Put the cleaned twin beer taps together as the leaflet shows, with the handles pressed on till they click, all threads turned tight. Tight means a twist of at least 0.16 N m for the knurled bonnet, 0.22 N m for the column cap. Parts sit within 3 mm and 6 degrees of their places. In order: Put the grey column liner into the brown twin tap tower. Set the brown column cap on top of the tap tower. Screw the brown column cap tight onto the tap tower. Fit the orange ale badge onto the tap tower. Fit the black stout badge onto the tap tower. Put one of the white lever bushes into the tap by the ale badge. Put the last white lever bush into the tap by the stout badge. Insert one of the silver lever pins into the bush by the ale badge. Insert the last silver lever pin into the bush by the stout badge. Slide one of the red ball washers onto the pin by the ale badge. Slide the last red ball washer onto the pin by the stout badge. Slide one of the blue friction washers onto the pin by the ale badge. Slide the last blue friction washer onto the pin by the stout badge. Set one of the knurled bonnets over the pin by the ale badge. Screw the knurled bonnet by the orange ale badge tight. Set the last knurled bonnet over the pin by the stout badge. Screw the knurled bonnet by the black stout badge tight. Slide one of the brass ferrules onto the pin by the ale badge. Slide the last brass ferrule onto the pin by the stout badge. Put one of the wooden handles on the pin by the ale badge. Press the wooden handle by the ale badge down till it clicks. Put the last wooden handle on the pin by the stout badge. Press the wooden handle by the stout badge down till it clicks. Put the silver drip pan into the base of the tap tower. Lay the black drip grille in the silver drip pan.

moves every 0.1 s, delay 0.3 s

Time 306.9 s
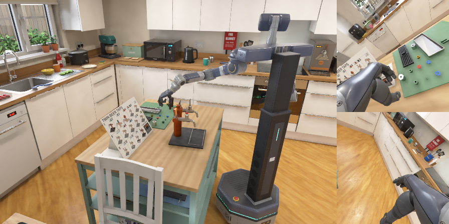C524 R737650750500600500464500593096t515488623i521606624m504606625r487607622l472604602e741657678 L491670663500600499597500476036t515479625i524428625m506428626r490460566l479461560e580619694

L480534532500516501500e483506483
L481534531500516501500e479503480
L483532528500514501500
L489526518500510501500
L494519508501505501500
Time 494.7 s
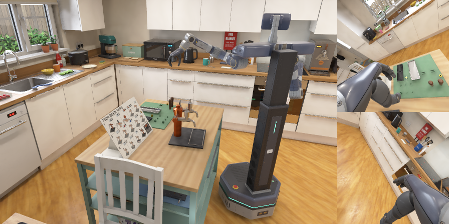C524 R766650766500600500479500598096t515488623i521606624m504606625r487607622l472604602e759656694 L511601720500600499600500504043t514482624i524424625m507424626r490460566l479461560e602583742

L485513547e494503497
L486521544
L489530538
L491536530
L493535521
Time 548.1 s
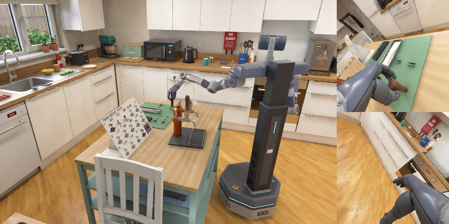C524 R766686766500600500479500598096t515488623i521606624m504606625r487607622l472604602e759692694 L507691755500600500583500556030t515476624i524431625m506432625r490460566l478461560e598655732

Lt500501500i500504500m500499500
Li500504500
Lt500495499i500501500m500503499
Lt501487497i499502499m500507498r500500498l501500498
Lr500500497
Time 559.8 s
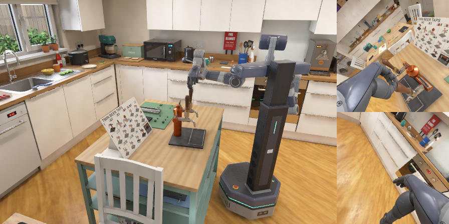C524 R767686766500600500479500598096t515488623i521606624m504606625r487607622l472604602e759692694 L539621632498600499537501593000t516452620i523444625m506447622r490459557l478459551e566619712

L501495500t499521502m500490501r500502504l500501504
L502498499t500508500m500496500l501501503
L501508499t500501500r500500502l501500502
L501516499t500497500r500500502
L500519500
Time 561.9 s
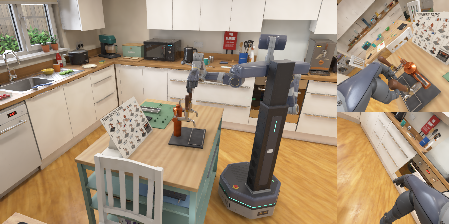C524 R766685766500600500479500598096t515488623i521606624m504606625r487607622l472604602e759692694 L539627633500600501537500593026t515474624i524433626m506433625r490460566l479461560e566622713

L501487499r500499498
L501492499i500501499m500501500
Lt500499500l501500499
Lt500502501i500501500m500499501r500501504l501501503
Lt500499500i500501500m500499500r500501502l501501502
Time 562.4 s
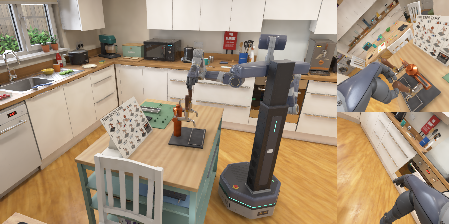C524 R766685766500600500479500598096t515488623i521606624m504606625r487607622l472604602e759692694 L539621632500600500537500593021t515470624i524434625m506435624r490459562l478460557e565618712

Lm501500500r500500501l500500501
Lt500501500i500499500m500500501r500500501l500500501
L501496499t500498500i499500500m500501500r500500501l500500501e501496501
L501491499i500501500r500500499l500500499e501493501
L501488499i500501500e500491499
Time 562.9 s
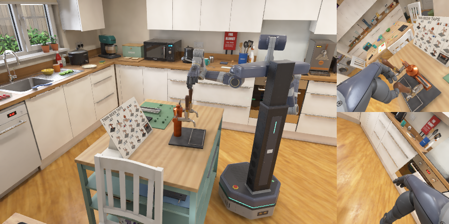C524 R766685766500600500479500598096t515488623i521606624m504606625r487607622l472604602e759692694 L539621632500600500537500593019t515470624i524436625m507435625r490460564l479461558e565618712

L501489499t500498500m500501500r500500497l500500498
L500493499t499500500i500499500r500500502l500500502
L500497499500500500500t500498500i500500501m500501500r500500501l500500501
L501499499t500501500i500499500r500500503l500500502
Lt500498500i500501500m500501500r499500500l500500499
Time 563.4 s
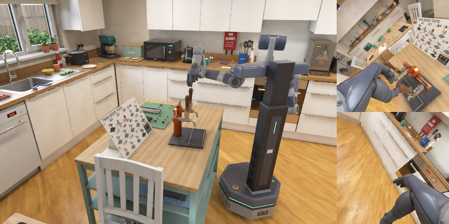C524 R766685766500600500479500598096t515488623i521606624m504606625r487607622l472604602e759692694 L539616632500600500537500593017t515468624i523436625m506436625r490460563l479461557e565614711

Lt500502500r500500501l500500501
Li500501500e496508495
Lr500500501e491515487
Le492514488
hold
hold
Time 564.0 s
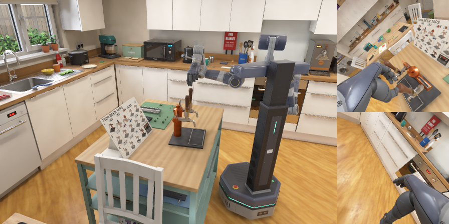C524 R766686766500600500479500598096t515488623i521606624m504606625r487607622l472604602e759692694 L539615633500600500537500593017t515468624i523437625m506437625r490460566l478461559e563618708

hold
B501499501
B506495505
B512489510
B518483515
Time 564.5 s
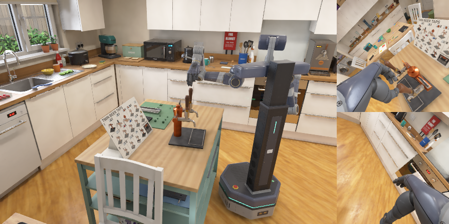C524 R766685766500600500479500598096t515488623i521606624m504606625r487607622l472604602e759692695 L539616633500600500537500593017t515469624i523437625m506437625r490460566l478461560e563619707

B524478520
B530473525
B535468529
B539465533
B543462536
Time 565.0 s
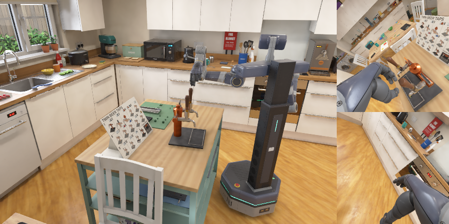C524 R767685781500600500473500596096t515488623i521606624m504606625r487607622l472604602e764692712 L547616635500600500532500595017t515469624i523437625m506437625r490460566l478461560e567619712

B546459539
B549457541
B551456542
B551455542
B551455542
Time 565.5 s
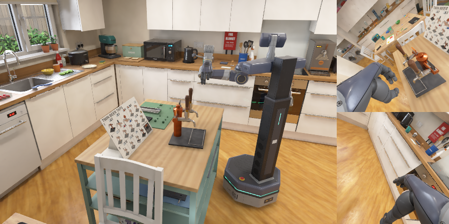C524 R764685819500600500460500592096t515488623i521606624m504606625r487607622l472604602e772692753 L567616644500600500518500598017t515469624i523437625m506437625r490460566l478461560e577619724

B551456542
B550457541
B547459539
B543461537
B540465534
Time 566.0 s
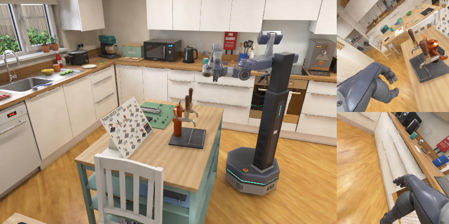C524 R755686864500600500446500584096t515488623i521606624m504606625r487607622l472604602e773692799 L588615660500600500502500600017t515469624i523437625m506437625r490460566l478461560e585619739

B536468530
B531472526
B525477521
B519483516
B513488511
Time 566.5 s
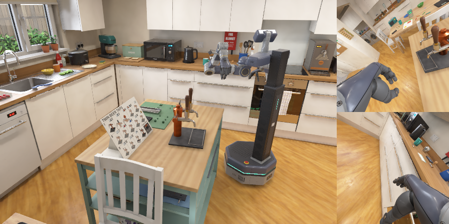C524 R742686899500600500435500576096t515488623i521606624m504606625r487607622l472604602e768692835 L603615674500600500489500599017t515469624i523437625m506437625r490460566l478461560e590619752

L500501496 B507493507
B504498504
B506500506
B514500512
B522500520
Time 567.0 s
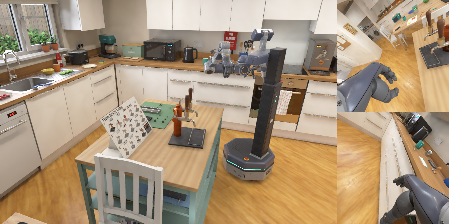C524 R736686910500600500432500573096t515488623i521606624m504606625r487607622l472604602e766692845 L609615679500600500484500599017t515469624i523437625m506437625r490460566l478461560e591619755

B530501527
B537501533
B544502539
B549502544
B553503548
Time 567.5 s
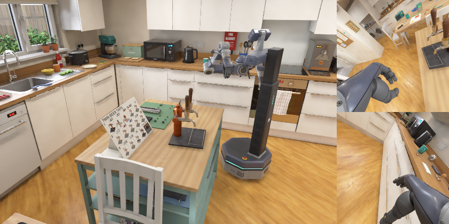C524 R718685919500600500427500568096t515488623i521606624m504606625r487607622l472604602e751692859 L608615679500600500477500597017t515469624i523437625m506437625r490460566l478461560e584619754

B556503551
B559503553
B561503555
B562504556
B561504556
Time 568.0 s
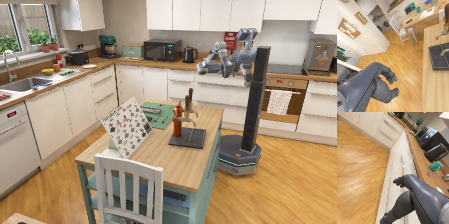C524 R671686936500600500416500554096t515488623i521606624m504606625r487607622l472604602e713692883 L606615680500600500460500592017t515469624i523437625m506437625r490460566l478461560e569619749

B560503554
B558503552
B555503549
B550502545
B545502541
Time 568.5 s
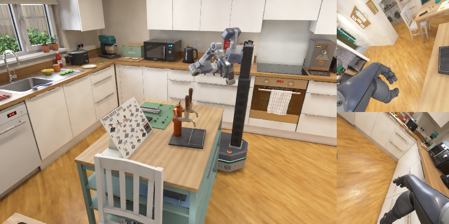C524 R613686945500600500406500534096t515488623i521606624m504606625r487607622l472604602e665692902 L604616681500600500441500581017t515469624i523437625m506437625r490460566l478461560e553619740

B539502536
B532501530
B525500523
B518500516
B510500509
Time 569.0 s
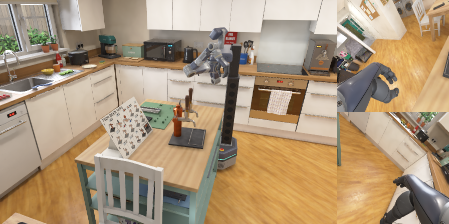C524 R569686943500600500402500519096t515488623i521606624m504606625r487607622l472604602e630692909 L603616681500600500429500570017t515469624i523437625m506437625r490460566l478461560e543619732

hold
hold
hold
hold
hold
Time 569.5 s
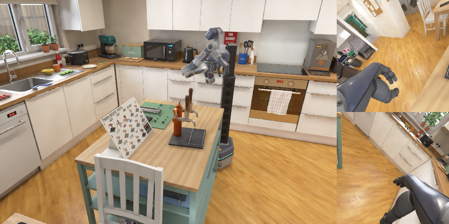C524 R558685941500600500401500515096t515488623i521606624m504606625r487607622l472604602e623692909 L602616681500600500426500567017t515469624i523437625m506437625r490460566l478461560e542619730

hold
hold
hold
hold
Lt500503501i500496501m500499500
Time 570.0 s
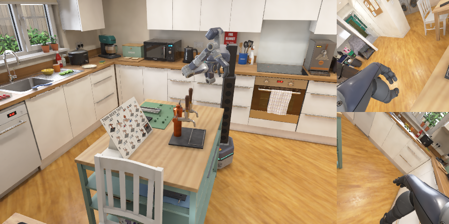C524 R558686941500600500401500515096t515488623i521606624m504606625r487607622l472604602e623692910 L602616681500600500426500567017t515469624i523437625m506437625r490460566l478461560e541619730

Lt500512502i500483503m500489502r500503507l500500501
Lt500527502i499476503m499474503r499495532l502503519
Lt501533500i498471500m498469502r497466553l498483544
Lt500531498i497477498m498469499r498438547l494448545
Li498485497r499444524l490437524
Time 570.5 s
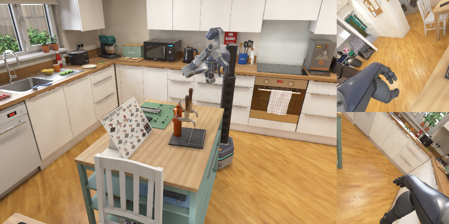C524 R558686941500600500401500515096t515488623i521606624m504606625r487607622l472604602e623692910 L602616681500600500426500567032t515475625i524427627m506431626r490462570l478461560e541619730

Lt500510498i499491498l495456502
Lt500504499i500494498m500495499r500487498l500480494
Lr500492499l501491496
L500499501t500497501i500502500m500501499r500499499l501498500
L494497503500502500500t500496501i500505501m500504499e494494508
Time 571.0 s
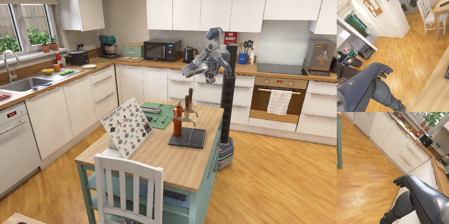C524 R558685941500600500401500515096t515488623i521606624m504606625r487607622l472604602e623692910 L603616681500600500426500567096t515511623i521397625m504396626r488401622l471403606e541619730

L485494505500504500500l500502501e487490517
L473502510500506500500t500497501m499500500e481501525
L462516514500508500500t500495501i500503500m500500501e476513535
L456524515500510500500t500498500i500501500m500503500e473516546
L455525515500510500500i500499500e478520546
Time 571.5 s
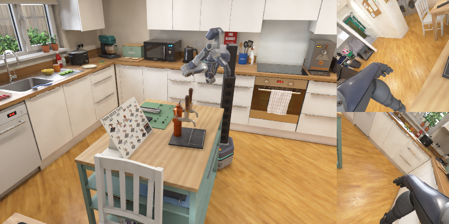C524 R558685941500600500401500515096t515488623i521606624m504606625r487607622l472604602e623692909 L597614683500600500429500571094t515508624i521400625m504398625r488399621l472400604e536617737

L456525515500510500500i500498500e485526540
L457526514500510501500e490528537
L457526514501510501500e493527537
L456525515501510500500e497526536
L455525515500511500500e500526536
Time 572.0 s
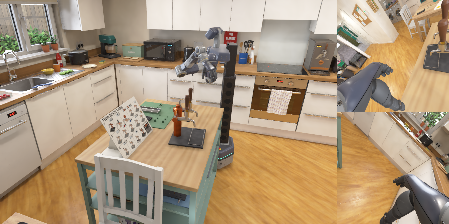C524 R558686941500600500401500515096t515488623i521606624m504606625r487607622l472604602e623692910 L572628691500600500444501583091t515506624i521400625m504400625r488399621l472400604e525630760

L456526515500511501500e503526534
L456526514500510501500e505523532
L456525514500510500500
L456525514500510500500
L456525514500510500500
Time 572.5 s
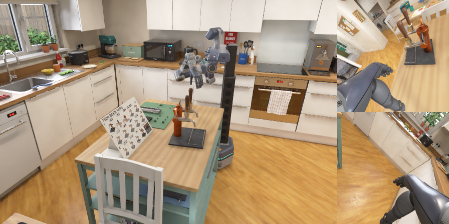C524 R558686941500600500401500515096t515488623i521606624m504606625r487607622l472604602e623692909 L547642699500600500461500592091t515506624i521400625m504400625r488399621l472400604e526645780

L456525514500510501500
L456526514501510501500
L456526514501510500500e508510517
L456525514500510500500
L456525515500510501500
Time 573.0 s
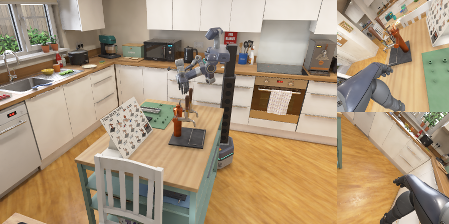C524 R558686941500600500401500515096t515488623i521606624m504606625r487607622l472604602e623692910 L521657707500600500480500598091t515506624i521400625m504400625r488399621l472400604e531655792

L456525514500510501500
L455525514500511501500
L456525514500511500500
L456525514500510500500
L456525514500510501500
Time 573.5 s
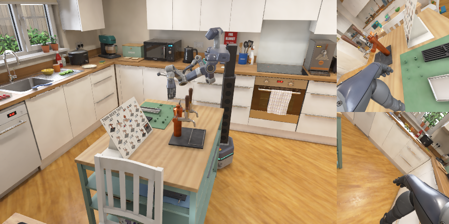C524 R558686941500600500401500515096t515488623i521606624m504606625r487607622l472604602e623692909 L496671714500600500499500600091t515506624i521400625m504400625r488399621l472400604e534659797

L456525513500510501500
L456525513500510501500
L457525513500510501500
L459524512499509501500
L471522509499506501500
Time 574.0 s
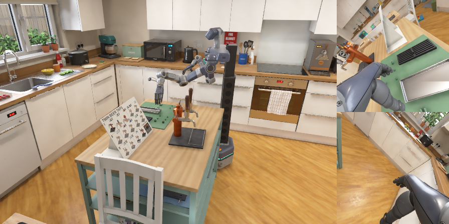C524 R558686941500600500401500515096t515488623i521606624m504606625r487607622l472604602e623692909 L470686722501600500519499598091t515506624i521400625m504400625r488399621l472400604e534659794

L485519504500504501500
L495511501
hold
L501499499
hold
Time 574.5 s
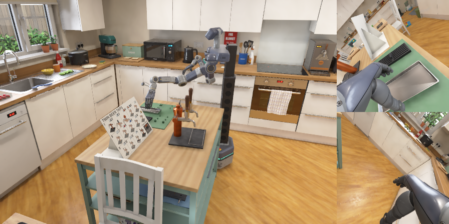C524 R558686941500600500401500515096t515488623i521606624m504606625r487607622l472604602e623692909 L454699728501600500531500595091t515506624i521400625m504400625r488399621l472400604e532658789

hold
hold
hold
L501498499
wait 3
L501506499
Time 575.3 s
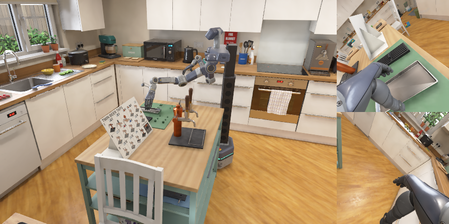C524 R558686941500600500401500515096t515488623i521606624m504606625r487607622l472604602e623692909 L454699727500600500531500595091t515506624i521400625m504400625r488399621l472400604e532658789

L501513499
L501516500
L501514500
hold
L501501500
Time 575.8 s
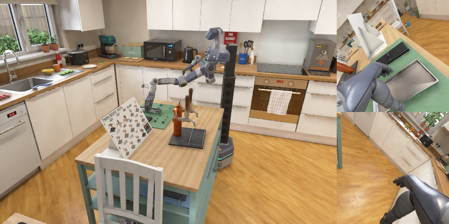C524 R558686941500600500401500515096t515488623i521606624m504606625r487607622l472604602e623692909 L454704727500600500531500595091t515506624i521400625m504400625r488399621l472400604e533660788

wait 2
Lt500495500i500504500m500505500r500505500
Li500505500m500506500r500506500
Lt500495500i500505500m500506500r500506500
Lt500501500i500505500m500501500r500506500
Lt500491501i500503500m500502500r500502500l500506503
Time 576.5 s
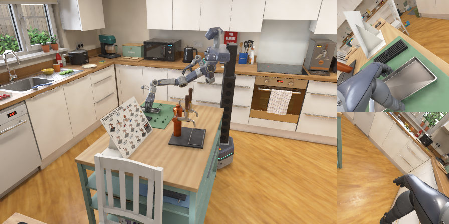C524 R558686941500600500401500515096t515488623i521606624m504606625r487607622l472604602e623692909 L454706727500600500531500595086t515503624i521402625m504403625r488402621l472400604e533660788

Lt500475501i500509501m500506500r500503501l500508504
Lt501460498i500515501m500510500r500504501
Lt501459497i500518501m500511500
Lt501461496i500521501m500513500l500502501
hold
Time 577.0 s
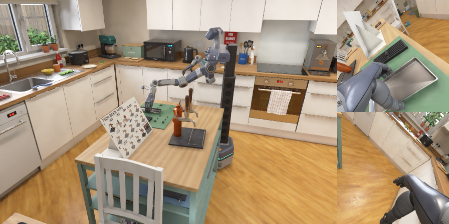C524 R558686941500600500401500515096t515488623i521606624m504606625r487607622l472604602e623692909 L454706727500600500531500595081t516501624i521405625m504405625r488405621l472406607e533660788

L501497499
L502488499
L503476501500501500500
L507471505500507500500e500496514
L512472509500513500500
L516481511500516500500
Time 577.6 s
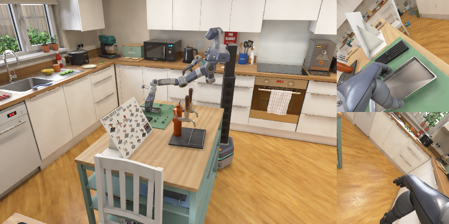C524 R558686941500600500401500515096t515488623i521606624m504606625r487607622l472604602e623692909 L454701727500600500532500595080t516499625i521405625m504404625r488404622l472409609e533659789

L517491512500518500500
L516495512500518500500t499462496
L516495511500518500500
L516495511500518500500
L517495511500517500500
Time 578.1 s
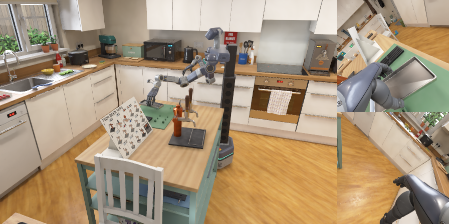C524 R558686941500600500401500515096t515488623i521606624m504606625r487607622l472604602e623692910 L463692734500600500561500579080t516499625i521405625m504404625r488404622l472409609e538664799

L516495511500517500500
L516495511500518500500
L516495512500518499500e506505504
L517495511501517499500e505503503
L517495511501517500500e505505501
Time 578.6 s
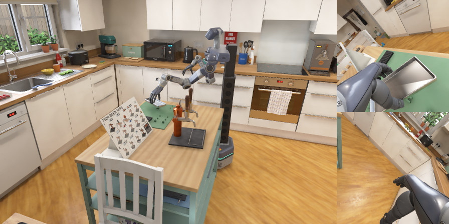C524 R558686941500600500401500515096t515488623i521606624m504606625r487607622l472604602e623692910 L470690740499600499582501557080t516499625i521405625m504404625r488404622l472409609e544670802

L516495511500517500500e505505500
L516496511500517500500
L515498510500516500500
L511504507501511500500
L506509504501506499500
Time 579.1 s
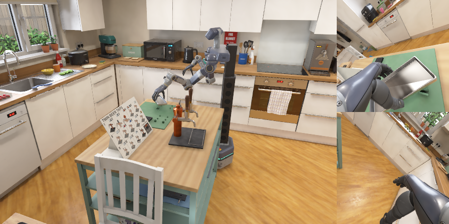C524 R558686941500600500401500515096t515488623i521606624m504606625r487607622l472604602e623692909 L479687747500600500596501527080t516499625i521405625m504404625r488404622l472409609e547673803

L503507501500503499500
L502502500500501500500t498463496
L501499499
hold
B499500500
